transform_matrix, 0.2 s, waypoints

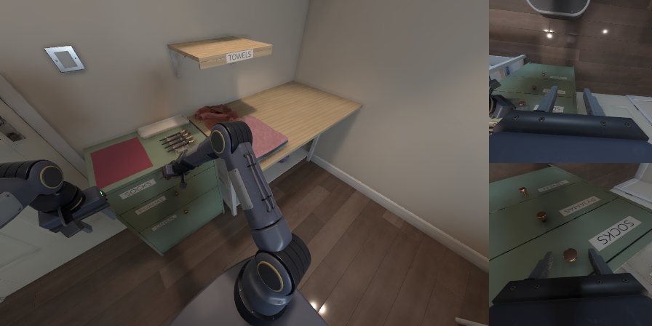R 687 -100 91, 58 40 -71, 1 87 50, 69. L 464 130 270, 14 0 -99, 0 100 0, 50. Base. Head -40 45. Camera 36 -52 724, 54 -45 -71, -64 -77 0
right matrix: -0.816 0.013 0.578 0.687 0.297 0.867 0.400 -0.100 -0.496 0.498 -0.711 0.091; gripper: 0.069
left matrix: -0.990 0.001 0.139 0.464 0.001 1.000 0.001 0.130 -0.139 0.001 -0.990 0.270; gripper: 0.050
base: 0.000 0.000 0.000
head: -0.699 0.787

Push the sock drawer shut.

right matrix: -0.815 0.012 0.580 0.660 0.297 0.867 0.400 -0.110 -0.498 0.498 -0.710 0.114; gripper: 0.070
left matrix: -0.990 0.001 0.139 0.464 0.002 1.000 0.001 0.129 -0.139 0.001 -0.990 0.270
